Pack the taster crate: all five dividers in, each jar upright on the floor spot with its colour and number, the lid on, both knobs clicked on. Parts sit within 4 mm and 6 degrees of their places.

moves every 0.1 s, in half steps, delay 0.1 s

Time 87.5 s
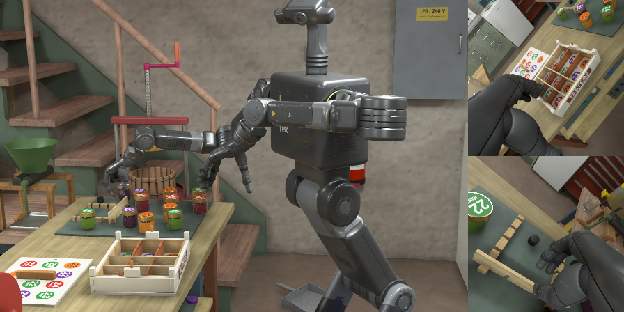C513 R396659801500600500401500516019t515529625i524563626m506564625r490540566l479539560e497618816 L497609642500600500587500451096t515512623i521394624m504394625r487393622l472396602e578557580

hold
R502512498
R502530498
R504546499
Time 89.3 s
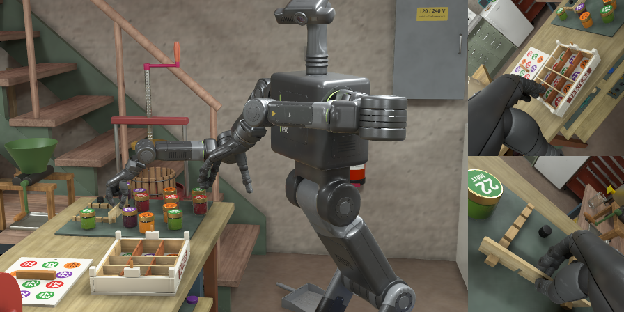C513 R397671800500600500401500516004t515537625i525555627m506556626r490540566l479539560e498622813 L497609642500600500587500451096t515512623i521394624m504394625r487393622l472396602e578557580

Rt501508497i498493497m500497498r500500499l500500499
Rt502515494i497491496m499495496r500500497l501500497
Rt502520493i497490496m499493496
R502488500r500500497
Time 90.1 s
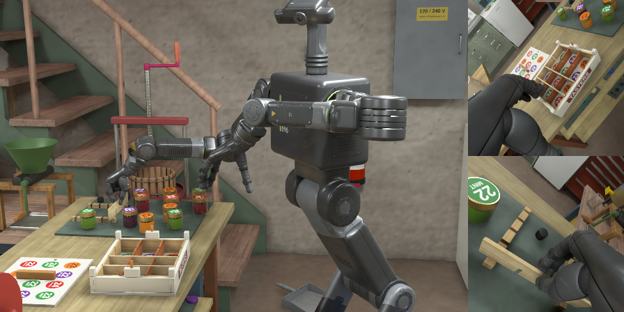C513 R397665800500600500401500516000t515539624i525553626m506554625r491540561l480539555e498621815 L497609642500600500587500451096t515512623i521394624m504394625r487393622l472396602e578557580

R510404473500486500500
R521422443500474500500
R535448408500462500500r499501498l500501499
R544470385500452498500
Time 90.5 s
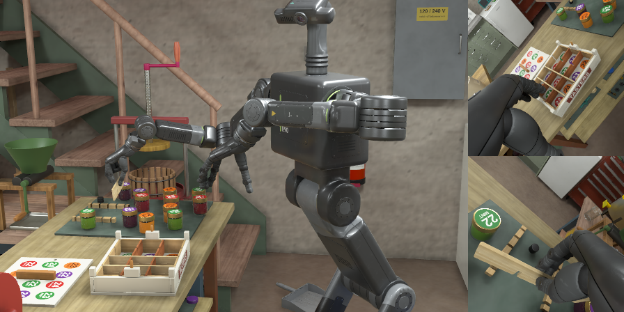C513 R399647795499600500400499506000t514539624i525553626m507555625r491540559l479539553e496615819 L497609642500600500587500451096t515512623i521394624m504394625r487393622l472396602e578557580

R545482380500450498500
R543488381498448500500t503517494r500501499l500501499
R542496385498448500500
R542498387498448500500
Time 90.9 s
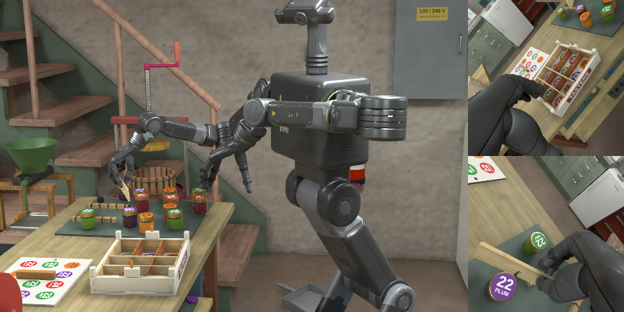C513 R408643771500600501404500472000t514539624i525553626m507555625r490541557l479540552e495615818 L497609642500600500587500451096t515512623i521394624m504394625r487393622l472396602e578557580

R542498389498450500500r500501499l500501499
R539498393498450500500
R539498393500448500500
R541498391500448500500r499502499
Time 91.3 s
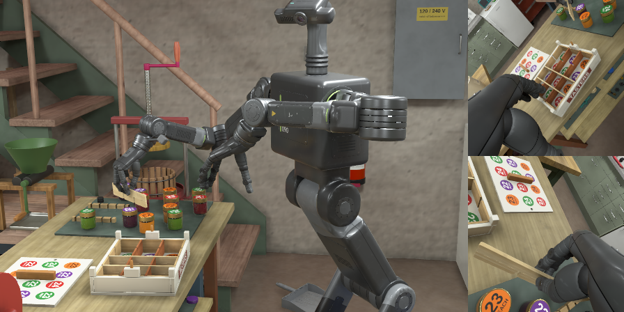C513 R416643749500600500420500440000t514539624i525552626m507555625r490542556l478542551e490616813 L497609642500600500587500451096t515512623i521394624m504394625r487393622l472396602e578557580

R541498391498450500500
R541498391498450500500
R542498387498448500500
R545498383500450500500
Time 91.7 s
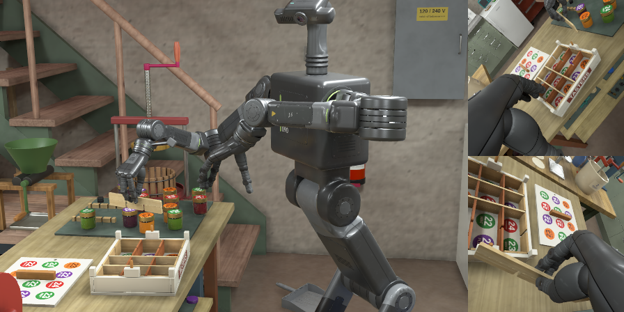C513 R424643726500600500447500415000t514539624i525552626m507555625r489543556l478542551e483619803 L497609642500600500587500451096t515512623i521394624m504394625r487393622l472396602e578557580

R545500382500452500500
R544506385500454500500
R540514397498460500500
R530530426498472500500
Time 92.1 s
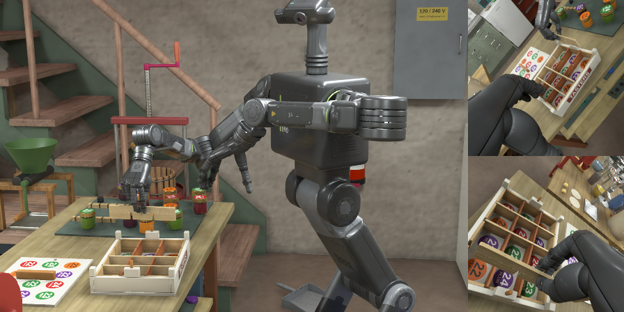C513 R433643702500600500480500402000t514539624i525552626m507555625r489543555l478542551e475622787 L497609642500600500587500451096t515512623i521394624m504394625r487393622l472396602e578557580

R516554464498486500500
R505564493
R501556504
R499534504
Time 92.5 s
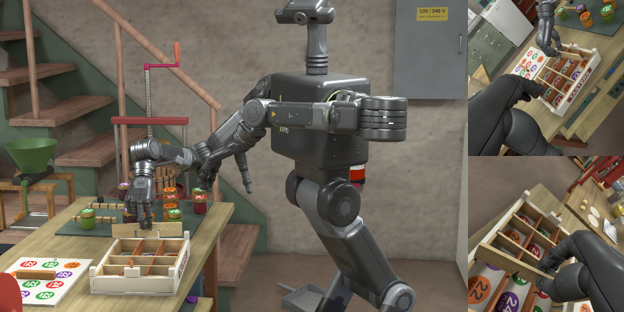C513 R437653692500600500493500400000t514539624i525552626m507555625r489543555l478542551e476625779 L497609641500600500587500451096t515512623i521394624m504394625r487393622l472396602e578557580

R500516502
hold
hold
hold
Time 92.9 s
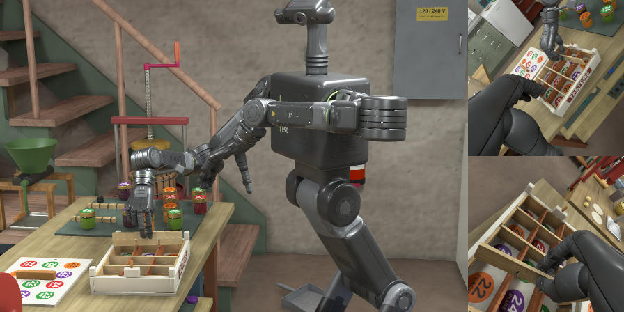C513 R437658692500600499493499400000t514539624i525552626m507555625r489543555l478542551e477627779 L497609642500600500587500451096t515512623i521394624m504394625r487393622l472396602e578557580

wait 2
R501498504
hold
Rt504517494
R500496502
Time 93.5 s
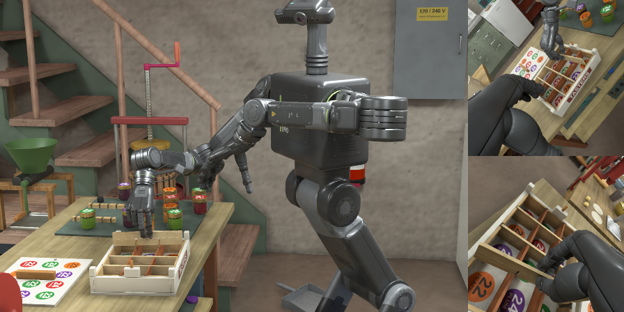C513 R437658692500600499493499400000t514539624i525552626m507555625r489543555l478542551e477627780 L497609641500600500587500451096t515512623i521394624m504394625r487393622l472396602e578557580

hold
hold
Rl501499502
hold
hold
Rl501499501
hold
Rl501499501
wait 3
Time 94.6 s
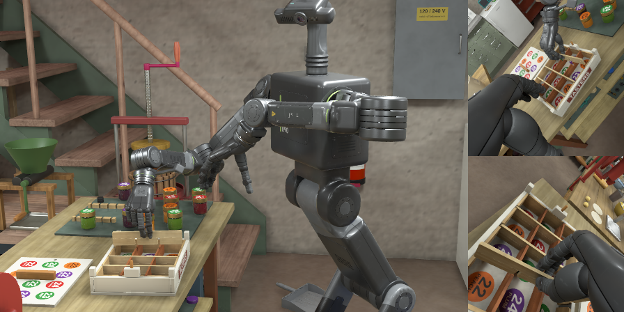C513 R437658692500600499493499400000t515539624i525552626m507554625r489543556l479540553e477627780 L497609641500600500587500451096t515512623i521394624m504394625r487393622l472396602e578557580

R502502502496508499500e514512502
R501506504492514501500
R501510504492514501500
R502512502494508501500
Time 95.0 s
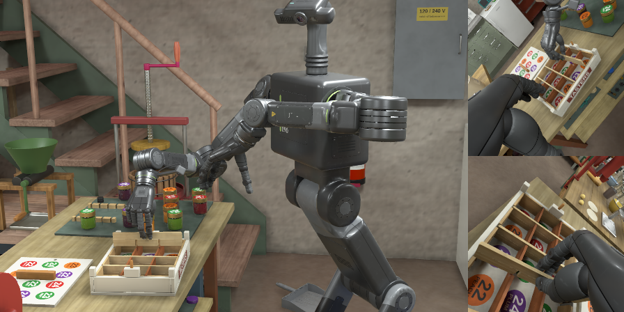C513 R437659693500600496487496401000t515539624i525552626m507554625r489543556l479540553e480628780 L497609641500600500587500451096t515512623i521394624m504394625r487393622l472396602e578557580

R502516502496504499500
R500520500
R500522500
R502522500
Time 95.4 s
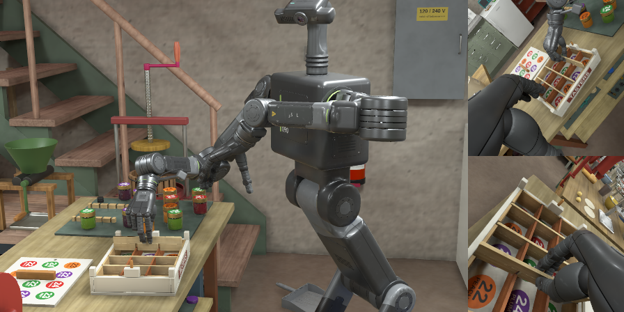C513 R437663693500600494484494402000t515539624i525552626m507554625r489543556l479540553e482630782 L497609642500600500587500451096t515512623i521394624m504394625r487393622l472396602e578557580

R502520502
R500520502
R500520502
R502520500
